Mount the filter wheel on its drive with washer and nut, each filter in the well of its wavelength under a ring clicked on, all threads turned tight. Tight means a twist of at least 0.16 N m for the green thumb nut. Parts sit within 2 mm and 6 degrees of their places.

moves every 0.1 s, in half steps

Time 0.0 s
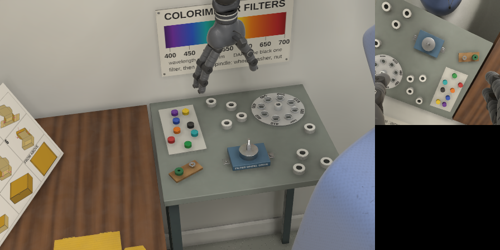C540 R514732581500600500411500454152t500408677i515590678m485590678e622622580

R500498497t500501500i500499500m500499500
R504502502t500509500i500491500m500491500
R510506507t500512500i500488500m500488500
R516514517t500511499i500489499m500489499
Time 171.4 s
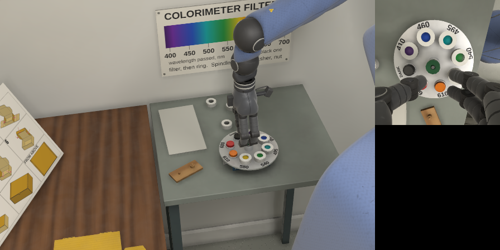C540 R526779573500600499517499401035t500470677i515528678m485528678e625657600

R493510619500536500500e521524511
R493520619503534500500e512528510
R494528616503534500500e505534511
R492532614503534500500e498540513
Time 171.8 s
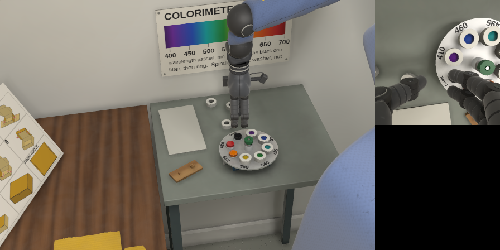C540 R524784598500600499492499400035t500470677i515528678m485528678e627663602

R492532614503534500500e491538511
R494534616503534500500e484536509
R492534614503534500500
R492530609504532502500
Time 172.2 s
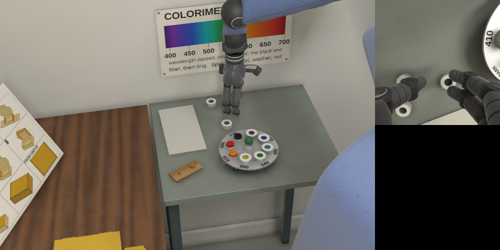C540 R523791623500600498468499405035t500470677i515528678m485528678e625670604

R494530596503528500500
R495524571503522500500
R497518544503514500500
R497508520
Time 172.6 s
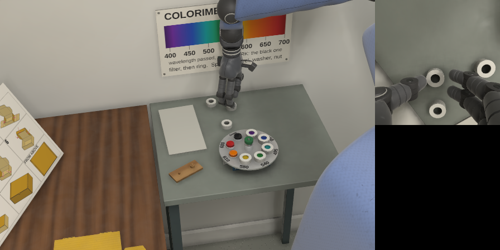C540 R522796639500600499453499412035t500470677i515528678m485528678e621676605

R498502504503502500500
hold
R499498496
hold
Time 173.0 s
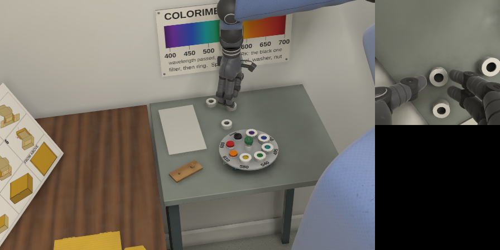C540 R522797640500600500452500412035t500470677i515528678m485528678e621677605

hold
R499510499
R499522499
R500528497
R500524497e496512501
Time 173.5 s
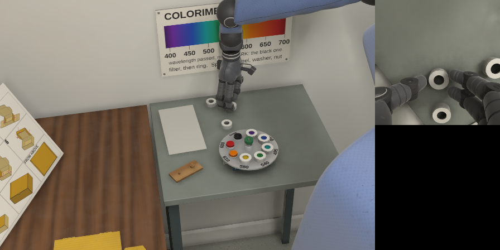C540 R522801640500600499452500412035t500470677i515528678m485528678e620679606

R500512497e496510501
Re494504500
hold
hold
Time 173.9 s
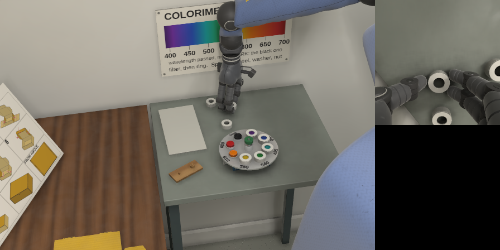C540 R522803640500600500452500412035t500471677i515528678m485528678e619679606

Rt500505500i500495500m500495500
Rt500506500i500494500
Rt500506500i500494500m500494500
Rt500502499i500498499m500499499
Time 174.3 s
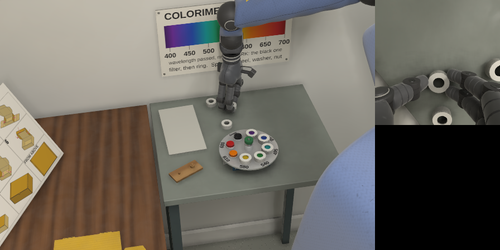C540 R522803640500600500452500412029t500474677i515525679m485525679e619679606

Rt500505497i500496498m500496498
Rt500509497i500494498m500494498
Rt500511497i500492498m500492498
R500484497
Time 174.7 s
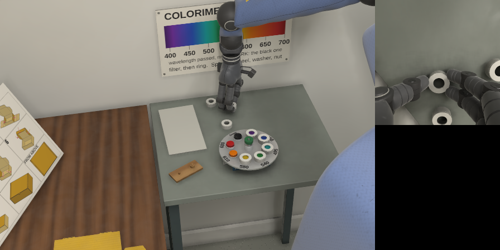C540 R522803640500600500452500412027t500475676i515524678m485524678e619679606

R499470493
R497466473
R495472445
R494470415
